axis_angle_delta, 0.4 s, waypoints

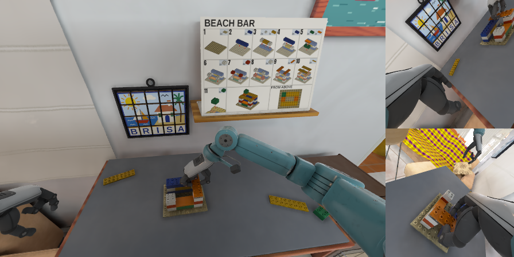R 467 -123 81, -2 -2 -100, 13 99 -2, 16, tips 17 24 106, 17 67 108, 6 45 64. L 439 301 153, 0 0 -100, -91 42 0, 26, tips 15 -18 124, 15 -75 125, 7 -44 74. Base. Head -16 34. Camera 166 -25 548, 80 -23 -56, -28 -96 0

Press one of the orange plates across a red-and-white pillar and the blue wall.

right position: -0.1 0.1 -0.7; rotation: -0.44 0.89 0.12 2.1; gripper: 1.2; thumb: -0.1 0.2 -0.1; index: 0.1 -0.4 -0.1; middle: 0.0 0.0 0.0
left position: 0.0 0.0 0.0; gripper: 2.6; thumb: 0.0 0.1 0.0; index: 0.0 0.0 0.0; middle: 0.0 0.0 0.0
base: 0.0 0.0 0.0
head: 0.1 0.0
